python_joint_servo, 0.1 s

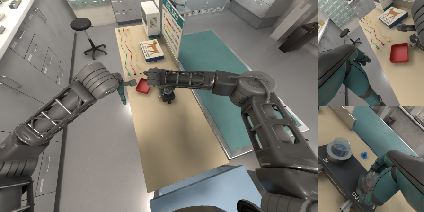R joints 86 28 -99 87 58 -102 129, 594 -188 65, 1 0 -100, 34 -94 0, 51, tips 19 14 125, 23 80 125, 5 79 125, -10 43 56. L joints 75 31 -65 109 47 -97 66, 548 62 213, 0 0 -100, -100 0 0, 96, tips 15 12 123, 21 -106 124, 4 -106 125, -13 -107 122. Torso joints 339. Camera 221 -18 624, 44 -13 -89, -29 -96 0
right.servo_j([1.506, 0.496, -1.727, 1.517, 1.020, -1.787, 2.244])
right.gripper.move(0.051)
right.move_thumb(0.019, 0.014, 0.125)
right.move_index(0.023, 0.080, 0.125)
right.move_middle(0.005, 0.079, 0.125)
right.move_ring(-0.010, 0.043, 0.056)
left.servo_j([1.312, 0.532, -1.136, 1.909, 0.825, -1.700, 1.152])
left.gripper.move(0.096)
left.move_thumb(0.015, 0.012, 0.123)
left.move_index(0.021, -0.106, 0.124)
left.move_middle(0.004, -0.106, 0.125)
left.move_ring(-0.013, -0.107, 0.122)
torso.move(0.339)

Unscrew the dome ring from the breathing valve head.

right.servo_j([1.529, 0.636, -1.775, 1.709, 0.881, -1.530, 1.901])
right.gripper.move(0.036)
right.move_thumb(0.017, 0.055, 0.112)
right.move_index(0.022, 0.057, 0.121)
right.move_middle(0.006, 0.058, 0.119)
left.servo_j([1.307, 0.535, -1.140, 1.911, 0.821, -1.696, 1.153])
torso.move(0.342)
